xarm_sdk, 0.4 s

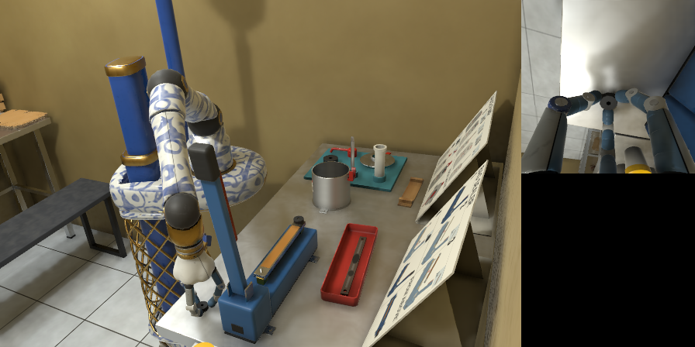R 158 -543 817, 1 0 -100, 83 -56 1, 24, tips 0 -20 146, 18 10 146, -17 10 146. Base. Camera 476 -1286 1533, -17 88 -45, 98 15 -10
arm.set_servo_cartesian([157.8, -542.9, 817.3, 179.6, 0.0, 55.8])
arm.set_gripper_position(144)
arm.move_thumb(0.0, -19.7, 146.0)
arm.move_index(18.0, 10.2, 145.7)
arm.move_middle(-17.1, 9.7, 146.1)
base.move(0.0, 0.0, 0.0)

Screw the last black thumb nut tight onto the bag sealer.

arm.set_servo_cartesian([157.8, -543.0, 817.0, 179.5, 0.1, 55.8])
arm.set_gripper_position(38)
arm.move_thumb(0.0, -5.2, 140.6)
arm.move_index(0.7, 0.2, 137.2)
arm.move_middle(0.5, -0.3, 137.6)
base.move(-0.1, 0.0, 0.0)
